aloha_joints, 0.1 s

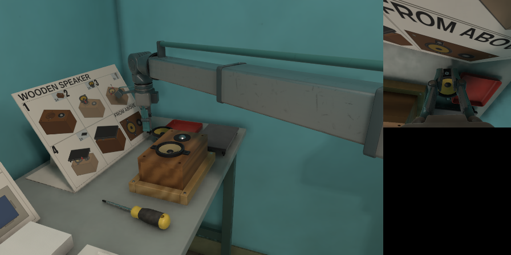R joints 31 88 289 289 -1 -87 -47, 942 -534 65, 0 -2 -100, 28 -96 2, 20. Torso joints 620. Base. Camera 438 286 466, 34 -85 -40, -93 -37 -1
[0.535, 1.535, 0.289, 0.289, -0.020, -1.524, -0.814, 0.20, 0.620, 0.000, 0.000, 0.000]

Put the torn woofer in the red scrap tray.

[0.528, 1.562, 0.277, 0.277, -0.020, -1.552, -0.816, 0.20, 0.620, 0.000, 0.000, 0.000]
